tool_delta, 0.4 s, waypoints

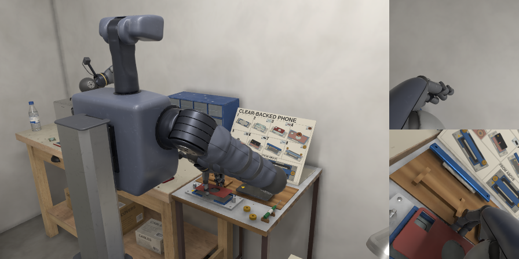R 53 662 1181, 7 100 -4, 62 -1 78, 67, tips 16 7 124, 24 89 125, 6 89 125, -10 42 56, -22 42 51. L -293 175 1466, 97 -17 15, 17 14 -98, 96, tips 15 12 123, 21 -106 124, 4 -106 125, -13 -107 122, -28 -104 102. Base. Camera 701, -1 32 95, 100 4 0

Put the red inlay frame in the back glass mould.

R500497507500500500486t500512499i500495500m500493500r500500500l500500500 L500499500
